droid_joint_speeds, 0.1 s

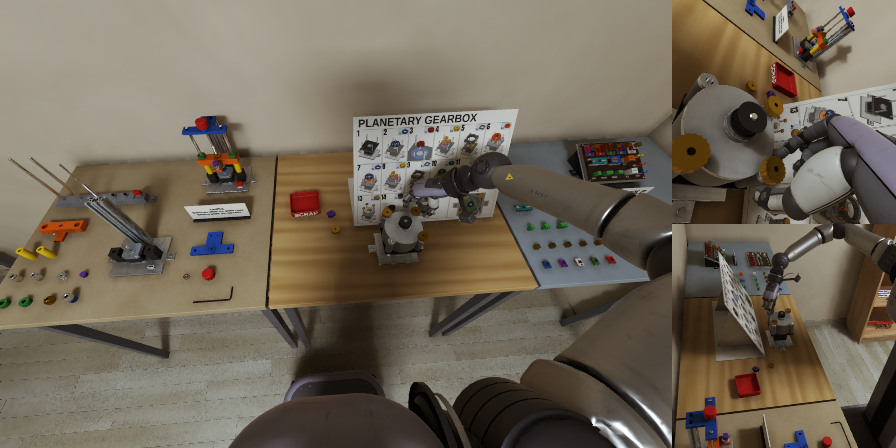R joints 110 65 49 93 130 40 125, 509 -237 124, 1 0 -100, 54 84 1, 21, tips 12 16 104, 13 62 106, 5 36 61, -8 34 55. Torso joints 809. Base. Camera 121 -7 669, 55 -4 -83, -7 -100 0

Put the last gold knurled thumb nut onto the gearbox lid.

[0.12, -0.04, 0.18, -0.14, 0.17, 0.56, -0.40, 0.74, 0.000, 0.000, 0.000, 0.000, 0.000, 0.000, 0.001, -0.001, 0.009, 0.000, 0.000, 0.000, 0.000, 0.000, 0.000, 0.00]
